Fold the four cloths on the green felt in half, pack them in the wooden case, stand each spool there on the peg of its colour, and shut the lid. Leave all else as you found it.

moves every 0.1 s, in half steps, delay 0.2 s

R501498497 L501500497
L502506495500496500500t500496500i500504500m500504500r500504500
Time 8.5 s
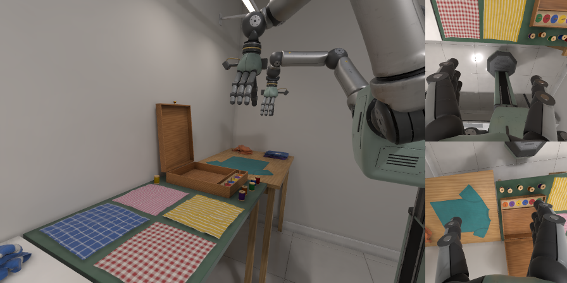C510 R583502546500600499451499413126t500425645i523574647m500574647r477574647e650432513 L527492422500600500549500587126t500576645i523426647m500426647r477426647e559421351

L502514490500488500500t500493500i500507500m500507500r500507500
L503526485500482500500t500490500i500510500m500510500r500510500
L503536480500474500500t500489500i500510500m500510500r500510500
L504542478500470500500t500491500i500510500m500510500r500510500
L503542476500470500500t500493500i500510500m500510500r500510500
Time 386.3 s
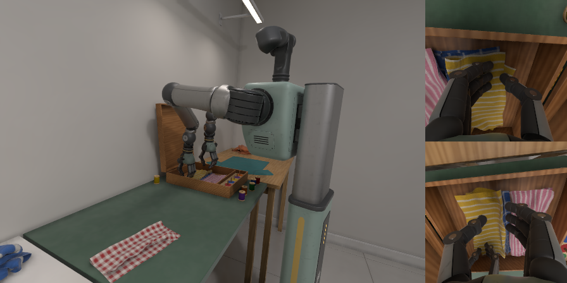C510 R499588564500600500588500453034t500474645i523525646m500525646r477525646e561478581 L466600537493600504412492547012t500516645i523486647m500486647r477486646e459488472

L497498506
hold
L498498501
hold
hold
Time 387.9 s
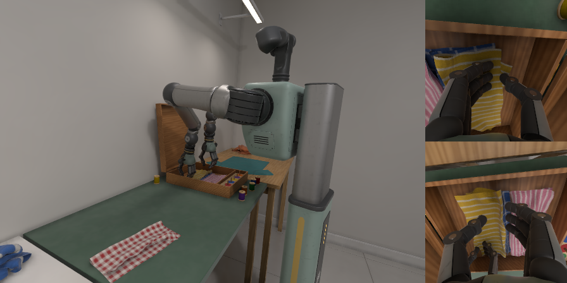C510 R499588564500600500588500453034t500474645i523525646m500525646r477525646e561478581 L465601538486599508413484547012t500516645i523486647m500486647r477486646e459488473

Lm500499500
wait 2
L499500498
L498500501i500499500
L500500504
L499500507m500499500
L497500508
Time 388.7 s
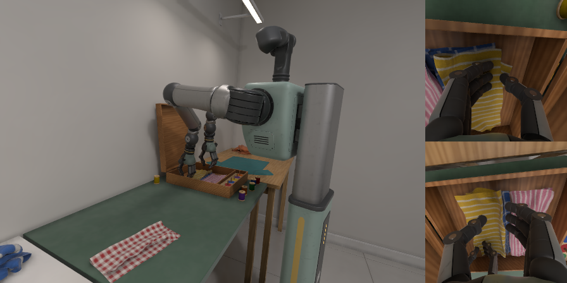C510 R499588564500600500588500453034t500474645i523525646m500525646r477525646e561478581 L465601539485599508413483547012t500516645i523486646m500486646r477486646e460488473

L497500508r500500501
L499500507
L499500507
L497500508i500499501
L497500506
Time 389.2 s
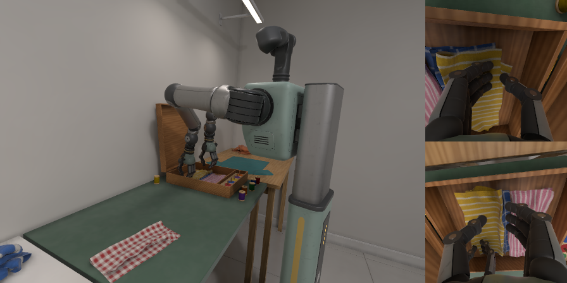C510 R499588564500600500588500453034t500474645i523525646m500525646r477525646e561478581 L464601541485599508413483547012t500516645i523486646m500486646r477486647e461488475

L497500506
L498500505
L499502503
L499502503
Lm500500501
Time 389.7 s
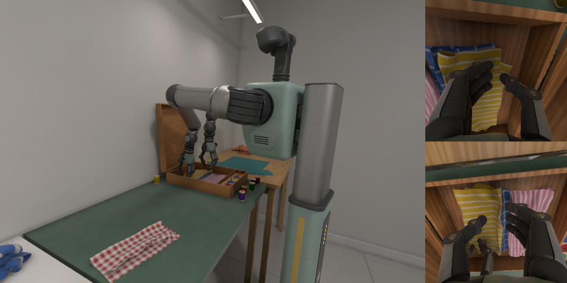C510 R499588564500600500588500453034t500474645i523525646m500525646r477525646e561478581 L463601543485599508413483547012t500516645i523486647m500486646r477486647e462489476

hold
Lr500499500
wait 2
L503500496i500499500
L503500494m500499500
L504500491e500498500
L505500488m500499500r500499500e500498500
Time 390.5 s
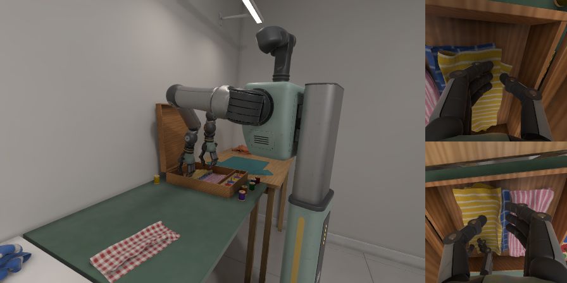C510 R499588564500600500588500453034t500474645i523525646m500525646r477525646e561478581 L463601543485599508413483547011t500516645i523486647m500487647r477486647e462489476

L506500486e500498500
L504500487
L504500487m500498500
L504500487
L506500486
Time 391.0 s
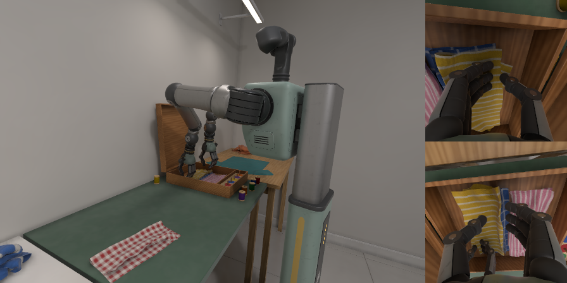C510 R499588564500600500588500453034t500474645i523525646m500525646r477525646e561478581 L465601541485599508413483547011t500516645i523486646m500487646r477486646e461488475

L507500487i500498501
L505498488m500499501r500498501
L503498489
L503500492m500499501
L502500495
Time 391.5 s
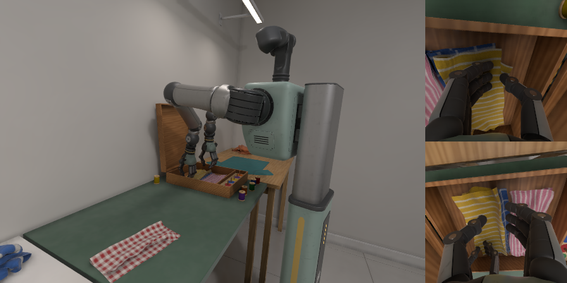C510 R499588564500600500588500453034t500474645i523525646m500525646r477525646e561478581 L466601538485599508413483547012t500516645i523486647m500486647r477486647e460487474

hold
hold
L501496497499500498500t500501500i500497501m500498501r500498501
L501492497498500496500t500505499i500493500m500494500r500493500
L501486497497500495500t500508500i500490500m500490500r500490500
L500484496497500495500t500511500i500490500m500490500r500490500
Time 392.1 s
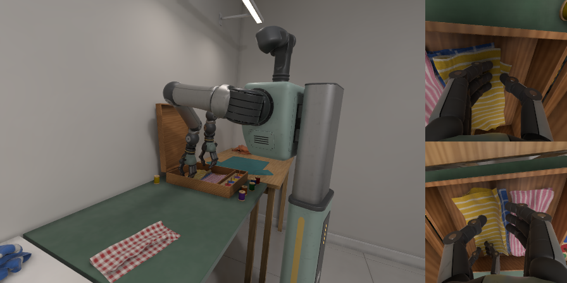C510 R499588564500600500588500453034t500474645i523525646m500525646r477525646e561478581 L466601537486599507413484547014t500516645i523484647m500485647r477485647e460487473

L500486496496500493500t500512500i500490500m500490500r500490500
L501490497494500489500t500510500i500493500m500492500r500492500
L501494497494500489500
L500496496494500489500
L500494496494500488500
